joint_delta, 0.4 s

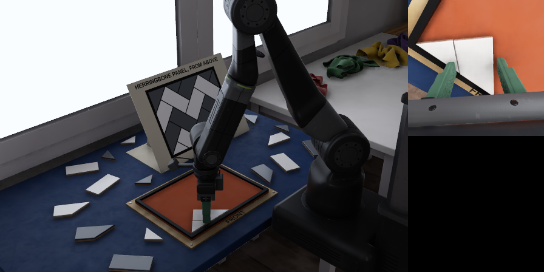R joints -54 41 117 0 22 10, 308 233 36, 0 0 -100, 70 -71 0, 58. Torso joints 492. Base. Camera -539 1053 903, 63 -61 -47, -70 -72 -1

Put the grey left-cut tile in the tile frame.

R499491448500563495503 B500500500
